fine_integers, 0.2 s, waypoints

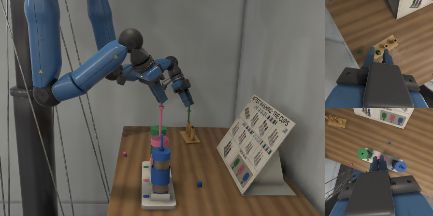R 425 -120 321, 39 34 -85, 66 -75 0, 7. L 472 427 168, 48 -20 -85, -38 -93 0, 28. Base. Camera 607 -1188 586, -16 95 -27, 98 17 3
42470,-12024,32108,-26722,-10094,-7506,692,47198,42714,16751,28675,-5634,8086,2769,0,0,0

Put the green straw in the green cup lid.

42465,-12025,32154,-26723,-10098,-7519,0,47525,42618,16334,28690,-5627,8100,2769,-9,-5,0
